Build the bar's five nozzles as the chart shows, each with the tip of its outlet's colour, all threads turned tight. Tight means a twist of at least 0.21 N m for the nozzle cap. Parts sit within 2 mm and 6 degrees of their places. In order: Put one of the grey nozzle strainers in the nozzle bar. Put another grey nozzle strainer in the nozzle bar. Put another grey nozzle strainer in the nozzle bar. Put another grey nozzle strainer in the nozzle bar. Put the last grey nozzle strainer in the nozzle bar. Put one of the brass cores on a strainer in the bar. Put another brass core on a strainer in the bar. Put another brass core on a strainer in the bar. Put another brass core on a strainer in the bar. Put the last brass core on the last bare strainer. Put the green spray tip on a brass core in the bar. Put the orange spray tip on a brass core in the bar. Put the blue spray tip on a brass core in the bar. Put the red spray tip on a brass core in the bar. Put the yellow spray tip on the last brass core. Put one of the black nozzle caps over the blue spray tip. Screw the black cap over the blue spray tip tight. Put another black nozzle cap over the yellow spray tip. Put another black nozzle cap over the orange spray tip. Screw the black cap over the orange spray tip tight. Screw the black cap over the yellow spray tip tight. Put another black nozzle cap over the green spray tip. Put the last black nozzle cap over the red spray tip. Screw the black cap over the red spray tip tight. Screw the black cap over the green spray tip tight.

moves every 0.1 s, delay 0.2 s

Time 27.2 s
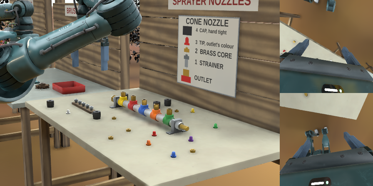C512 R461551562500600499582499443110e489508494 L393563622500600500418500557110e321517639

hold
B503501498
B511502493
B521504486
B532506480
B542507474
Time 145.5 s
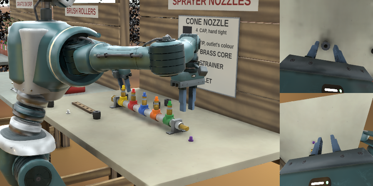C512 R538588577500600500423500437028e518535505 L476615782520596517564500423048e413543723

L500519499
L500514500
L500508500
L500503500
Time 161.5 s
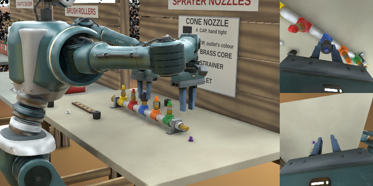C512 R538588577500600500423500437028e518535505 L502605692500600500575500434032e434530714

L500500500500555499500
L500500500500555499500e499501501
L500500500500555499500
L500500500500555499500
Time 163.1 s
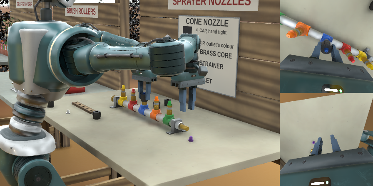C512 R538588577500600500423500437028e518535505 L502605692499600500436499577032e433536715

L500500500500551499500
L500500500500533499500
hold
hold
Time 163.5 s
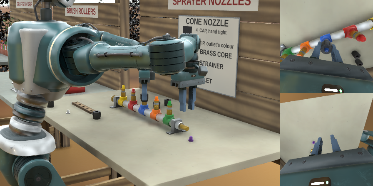C512 R538588577500600500423500437028e518534505 L502605692499600500507500600032e433536715

hold
L500500500500500500511
hold
hold
hold
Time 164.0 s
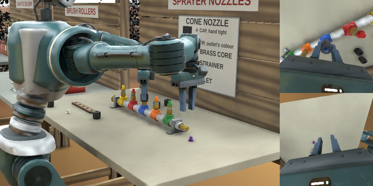C512 R538588577500600500423500437028e518534505 L502605692500600500511500599032e433536715

L500500500500488499500
L500500500500466499500
L500500500499450500500
L501500500499445500500e501496499
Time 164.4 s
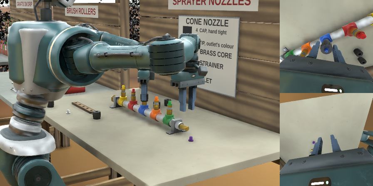C512 R538588577500600500423500437028e518534505 L502606692500600500505500600043e432536715

L500500500500445500500
L500500500500445500500
L500500500499445500500
L500500500499445500500
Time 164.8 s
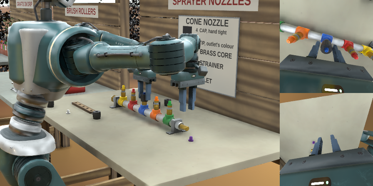C512 R538588577500600500423500437028e518534505 L502605692500600500433500574043e433535715

L500500500500445500500e501496499
L500500500500445500500
L500500500499445500500
L500500500499445500500
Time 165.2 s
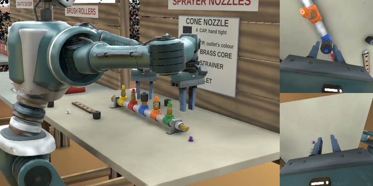C512 R538588577500600500423500437028e518534505 L502606692500600500400500502043e433535715

L500500500500445500500e501495499
L500500500500445500500
L500500500500445500500
L500500500500446500500
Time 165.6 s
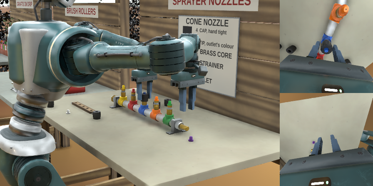C512 R538588577500600500423500437028e518534505 L502606692500600500431500428043e433533715

L500500500500445500500e500495499
L500500500499445500500
L500500500499445500500
L500500500500445500500
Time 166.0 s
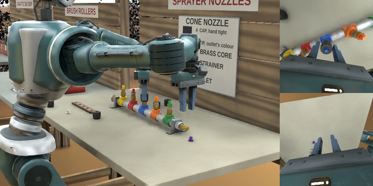C512 R538588577500600500423500437028e518534505 L502606692500600500506500400043e433532714

L500500500500445500500e502494498
L500500500500445500500
L500500500500445500500
L500500500499445500500
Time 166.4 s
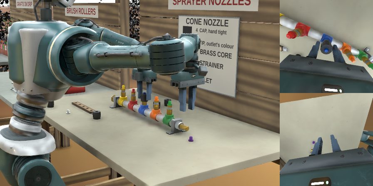C512 R538588577500600500423500437028e518534505 L502606692500600500577500437043e433530714

L500500500499445500500
L500500500500446500500e502492497
L500500499500446500500
L500499500500445500500
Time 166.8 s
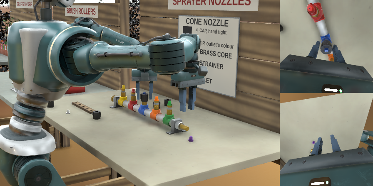C512 R538588577500600500423500437028e518534505 L502606692500600500599500514043e434529714

L500500500499457500500
L500500500500479500500
hold
hold
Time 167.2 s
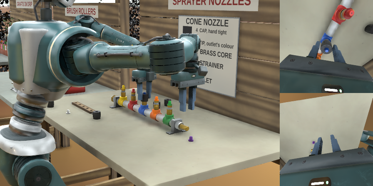C512 R538588577500600500423500437028e518534505 L502606692500600500563500577043e434526713

hold
L500500501499500500460
L500500500499500500460
L500500500500500500460
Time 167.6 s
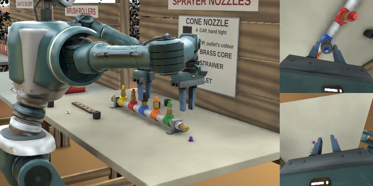C512 R538588577500600500423500437028e518534505 L502606692500600500559500580043e434526712

L501500500500504500500
L500500500500523500500
L500500500501543500500
L500500500501553500500
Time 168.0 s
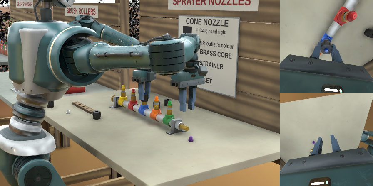C512 R538588577500600500423500437028e518534505 L502606692500600500564500577032e434526713

L500500500501555500500
L501500500501555500500
L501500500501555500500e500501500
L500500500501555499500
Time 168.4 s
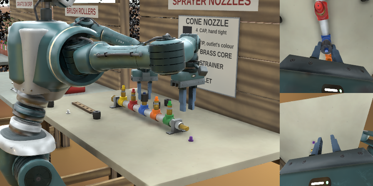C512 R538588577500600500423500437028e518534505 L502606692500600500600500509032e434529713

L500500500501555499500
L500500500501555499500
L500500500500555499500
L500500500500556499500
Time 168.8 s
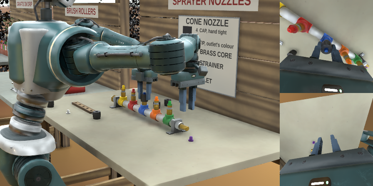C512 R538588577500600500423500437028e518534505 L502606692499600500575500434032e434530714

L500500500500555499500e499501501
L500500500500555499500
L500500500500555499500
L500500500500555499500
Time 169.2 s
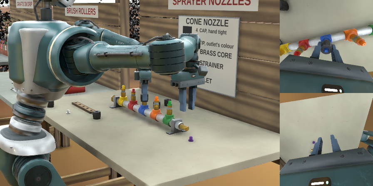C512 R538588577500600500423500437028e518534505 L502606692500600500502500400032e433532714

L500500500500555500500
L500500500500555499500
L500500500500555499500
L500500500500555500500e500501500
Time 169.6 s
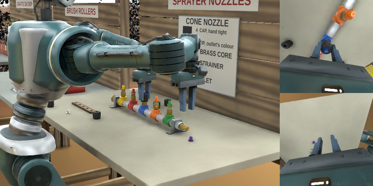C512 R538588577500600500423500437028e518534505 L502606692500600500428500431032e433534715

L500500500501555499500
L500500500501555499500
L500500500500555499500
L500500500500555499500
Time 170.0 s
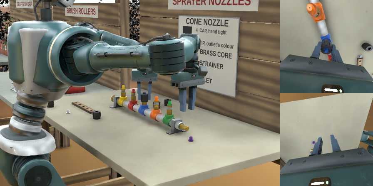C512 R538588577499600500423500437028e518534505 L502606692500600500400500506032e433535715

L500500500500555499500e500499500
L500500500500555499500
L500500500500555499500
L500500500500556499500
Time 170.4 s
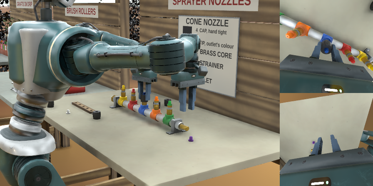C512 R538588577499600500423500437028e518534505 L502606692499600500436500577032e433536715

L500500500500552499500
L500500500500532499500
L500500500500511499500
hold
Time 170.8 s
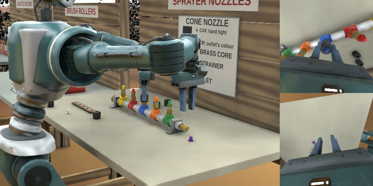C512 R538588577500600500423500437028e518534505 L502606692499600500507500600032e433537715

hold
L500500500500500499511
hold
hold
hold
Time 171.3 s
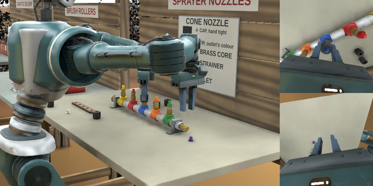C512 R538588577500600500423500437028e518534505 L502606692500600500511500599032e433537715

L501500500500489500500
L501500500500469500500
L500500500499455500500e502497499
L499500500499451500500
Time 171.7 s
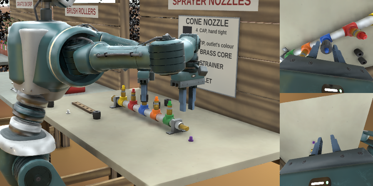C512 R538588577500600500423500437028e518534505 L502606692500600500505500600043e432537715

L500500500500450500500
L500500500500450500500
L501500500500450500500e501496499
L500500500500450500500
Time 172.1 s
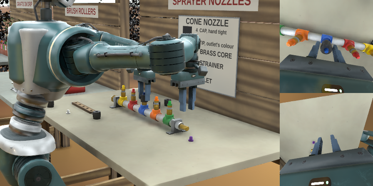C512 R538588577500600500423500437028e518534505 L502606692500600500439500579043e432536715

L500500500499450500500
L500500500499450500500
L500500500500450500500
L500500500500451500500e501495499
